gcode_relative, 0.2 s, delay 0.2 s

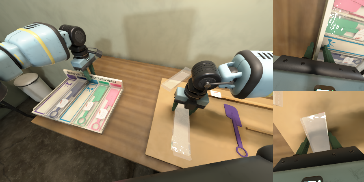R 425 -253 28, 0 0 -100, -43 -90 0, 62. L 678 178 74, 0 0 -100, -92 40 0, 32. Base. Head -8 49. Camera 218 -11 437, 65 -9 -75, -14 -99 0

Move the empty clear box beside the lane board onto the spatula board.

T1 G91 G1 X0.0 Y0.0 Z0.0 A0.0 B0.0 C0.0 S76.2
T2 G91 G1 X0.0 Y0.0 Z0.0 A0.0 B0.0 C0.0 S6.7
